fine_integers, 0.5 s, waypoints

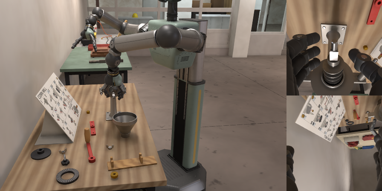R 490 -372 398, 45 60 -66, -81 59 -1, 126, tips 0 -75 145, 23 74 147, 0 74 147, -23 74 147. L 475 60 200, -13 -33 -93, 92 -39 2, 44, tips 0 32 144, 23 -30 146, 0 -30 146, -23 -30 146. Base. Camera 988 1268 696, -47 -81 -36, -87 50 1
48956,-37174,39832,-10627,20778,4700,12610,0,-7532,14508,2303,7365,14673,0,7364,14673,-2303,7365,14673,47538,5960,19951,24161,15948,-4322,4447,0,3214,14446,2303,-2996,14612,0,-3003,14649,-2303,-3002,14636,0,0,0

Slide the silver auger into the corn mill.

48972,-37148,39844,-10630,20784,4695,12610,0,-7528,14510,2303,7360,14675,0,7360,14675,-2303,7360,14675,47947,7065,19860,24156,16280,-4184,3107,0,2532,14448,2303,-2587,14625,0,-2447,14645,-2303,-2297,14633,0,0,0
